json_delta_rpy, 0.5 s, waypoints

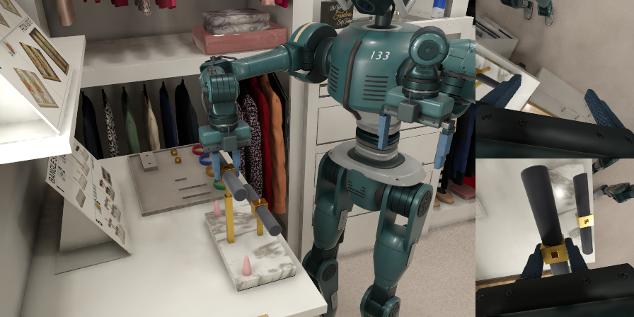R 516 -68 233, 0 0 -100, -93 37 0, 36. L 308 267 335, 0 0 -100, 0 100 0, 110. Base. Camera 1034 617 710, -56 -69 -46, -77 64 -4

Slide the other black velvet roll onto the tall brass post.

{"right": {"position": {"x": -0.6, "y": -0.1, "z": -11.8}, "rotation": {"roll": -0.4, "pitch": -0.3, "yaw": 0.0}, "grip": 0.01}, "left": {"position": {"x": -0.1, "y": 0.0, "z": 0.0}}}
